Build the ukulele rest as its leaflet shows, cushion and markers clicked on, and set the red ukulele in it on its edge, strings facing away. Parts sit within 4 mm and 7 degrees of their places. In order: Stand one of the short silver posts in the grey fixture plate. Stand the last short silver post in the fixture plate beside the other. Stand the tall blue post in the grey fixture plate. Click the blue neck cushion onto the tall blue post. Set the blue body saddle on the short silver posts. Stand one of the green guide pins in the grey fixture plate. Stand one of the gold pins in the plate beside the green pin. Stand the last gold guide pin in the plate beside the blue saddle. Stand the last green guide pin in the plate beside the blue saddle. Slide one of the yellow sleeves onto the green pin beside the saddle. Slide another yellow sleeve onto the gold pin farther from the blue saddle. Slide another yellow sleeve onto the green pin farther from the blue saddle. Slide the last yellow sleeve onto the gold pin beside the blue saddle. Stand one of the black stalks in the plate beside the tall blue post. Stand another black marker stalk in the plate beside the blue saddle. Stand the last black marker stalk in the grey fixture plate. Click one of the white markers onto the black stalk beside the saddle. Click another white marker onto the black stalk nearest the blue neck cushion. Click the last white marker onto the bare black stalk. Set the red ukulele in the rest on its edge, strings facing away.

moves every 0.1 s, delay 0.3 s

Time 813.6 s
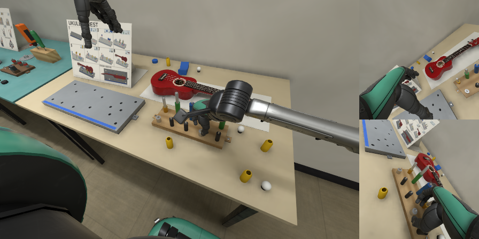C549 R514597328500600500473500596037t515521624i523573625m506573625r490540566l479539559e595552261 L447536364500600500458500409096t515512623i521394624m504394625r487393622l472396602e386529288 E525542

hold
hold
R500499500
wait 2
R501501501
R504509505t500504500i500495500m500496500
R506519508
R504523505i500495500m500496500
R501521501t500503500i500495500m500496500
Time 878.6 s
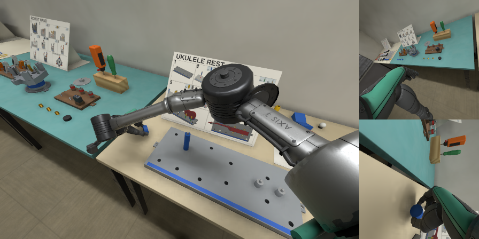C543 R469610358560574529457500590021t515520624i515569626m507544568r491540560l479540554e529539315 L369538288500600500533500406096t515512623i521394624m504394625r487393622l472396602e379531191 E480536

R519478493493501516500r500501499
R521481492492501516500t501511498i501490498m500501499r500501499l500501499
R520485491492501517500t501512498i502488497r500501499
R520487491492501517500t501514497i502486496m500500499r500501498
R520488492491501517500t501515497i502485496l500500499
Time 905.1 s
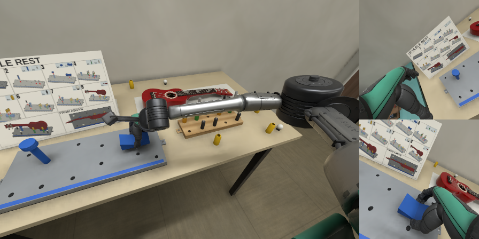C543 R467602336475596492466499594046t515515624i524577626m506576625r490543556l478541551e573544316 L370537288500600500533500406096t515512623i521394624m504394625r487393622l472396602e379531191 E480536

R500485500t500495500l500499503
R500491500r500498507l501498506
hold
Rr499500503l500500503
Rr500500502l500500502
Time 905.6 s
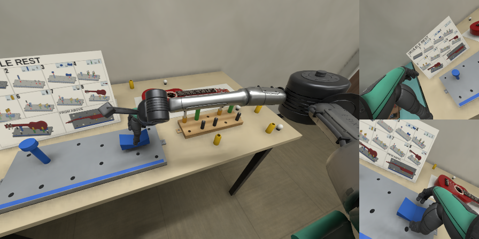C543 R466595336475596492466498594059t515510625i524584626m507584625r490542559l478541553e573541317 L370537288500600500533500406096t515512623i521394624m504394625r487393622l472396602e379531191 E480536

R501498500t500504500i500499500m500497500r500499503l500499503
R506491504501500499500t500505500i500493500m500495500
R513484509501500498500i500491500m500495500
R524481516501500497500t500504500i500496500m500495500
R534481522501500496500t500504500i500497500m500495500
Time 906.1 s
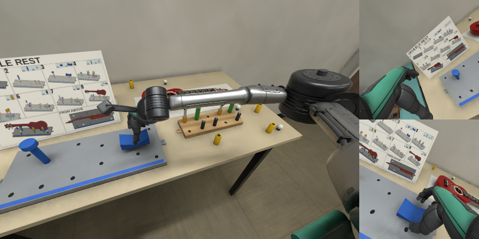C543 R468593337475597493466498594055t515512625i524583626m507582625r490540566l479539560e574540316 L370537288500600500533500406096t515512623i521394624m504394625r487393622l472396602e379531191 E480536

R539483526501500496500
R541485527501500495500t500501500i500497500m500499500l500501499
R541486527502500494500t500507499i500495499m500496499r500501498l500501498
R541487527502500494500t500501500i500499500m500499500r500501500l500501500
R541487528502500494500i500501500m500501500l500500501
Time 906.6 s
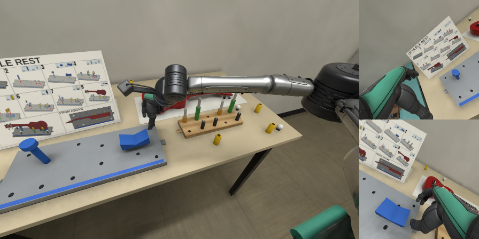C543 R486584348482598495466499594044t516517625i524576626m506575625r490540566l479539560e587535311 L370537288500600500533500406096t515512623i521394624m504394625r487393622l472396602e379531191 E480536

R541487528502501494500m500502500r500500501
R541487528502501494500m500501500e515493489
R541488528501500494500e514492489
R541491527501500495500
R538497525501500496500
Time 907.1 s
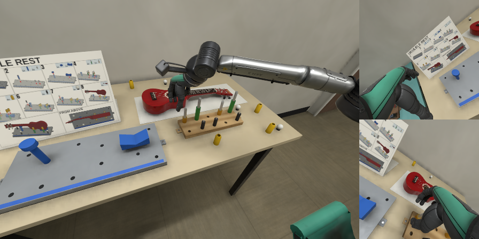C543 R507577362492600498466499594042t515518624i524575626m507575625r490541566l478539560e598532304 L370537288500600500533500406096t515512623i521394624m504394625r487393622l472396602e379531191 E480536

R528505518501500497500
R516510511
R507508505
hold
hold
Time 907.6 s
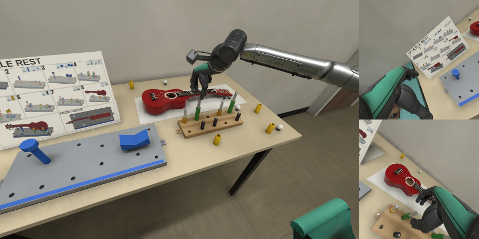C543 R526576374499600500466500594042t515518625i524575626m506575625r490541566l478539560e603532300 L369538288500600500533500406096t515512623i521394624m504394625r487393622l472396602e379531191 E480536

hold
hold
R500511500t500503500i500496500m500498500
R500522500t500506500i500494500m500495500
R500532500500500499500i500494500
R500535500t499505500i500494500m500495500
